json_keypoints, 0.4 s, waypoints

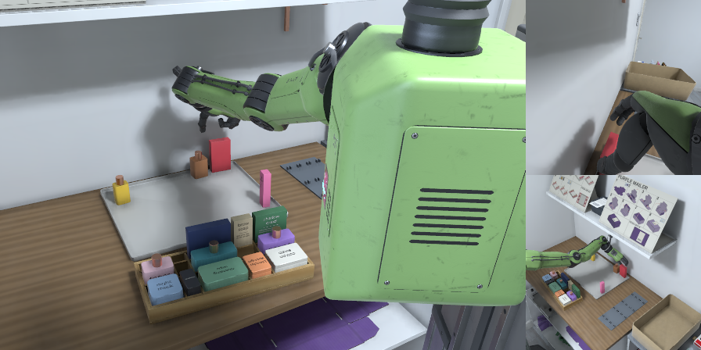R 343 -807 146, 22 -42 -88, -87 -50 2, 66, tips 15 7 124, 24 87 125, 7 87 125, -10 40 66. Base. Camera 185 410 662, 2 -88 -48, -100 -4 2
{"arm": {"points": [316.6, -755.9, 251.5, 380.0, -785.3, 145.0, 306.0, -828.0, 147.1], "thumb": [14.9, 6.6, 124.1], "index": [23.7, 87.3, 125.0], "middle": [6.7, 87.0, 125.5], "ring": [-9.8, 40.2, 66.1]}, "base": [0.0, 0.0, 0.000]}

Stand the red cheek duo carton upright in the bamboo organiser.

{"arm": {"points": [308.4, -760.8, 250.8, 374.2, -794.4, 146.8, 297.8, -834.1, 147.0], "thumb": [15.0, 6.3, 124.1], "index": [23.7, 87.5, 125.0], "middle": [6.4, 87.6, 124.7], "ring": [-9.9, 40.5, 65.7]}, "base": [-0.2, 0.0, 0.000]}
